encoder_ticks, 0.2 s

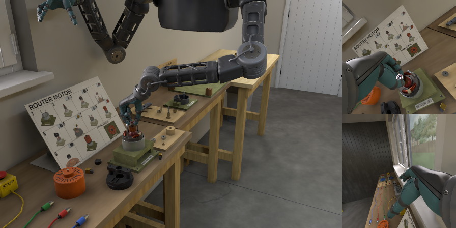R joints 2 27 31 142 45 -80 49, 468 -343 1402, 55 51 -66, 82 -50 29, 96, tips 15 -12 123, 21 106 124, 4 106 125, -13 107 122. L joints 51 21 -85 91 67 -47 -24, 404 -88 1012, 0 1 -100, -1 100 1, 14, tips 15 -31 124, 24 -60 126, 6 -61 126, -10 -44 55. Torso joints 764. Base. Camera 1352 593 1548, -81 -43 -40, -47 88 -1
2069,2359,2395,3664,2564,1137,2606,96,15,-12,123,21,106,124,4,106,125,-13,107,122,2625,2283,1076,3079,2816,1514,1770,14,15,-31,124,24,-60,126,6,-61,126,-10,-44,55,764,0,0,2048

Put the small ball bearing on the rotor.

2069,2359,2395,3664,2564,1137,2606,96,15,-12,123,21,106,124,4,106,125,-13,107,122,2625,2283,1076,3079,2816,1515,1769,0,16,-42,121,23,-55,123,6,-55,124,-10,-44,55,764,0,0,2048
